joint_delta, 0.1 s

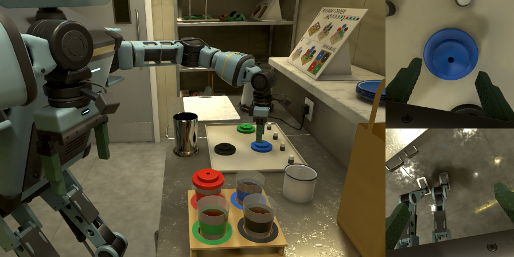R joints 138 61 -92 135 -69 95 -105, 339 -242 255, 0 0 -100, 0 -100 0, 110. L joints 113 52 -103 72 93 -75 19, 579 426 56, 1 0 -100, 0 -100 0, 70. Torso joints 421. Base. Camera 662 -598 517, -30 87 -40, 95 32 -1

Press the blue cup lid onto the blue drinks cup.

L478482503468499517487500 B500500500
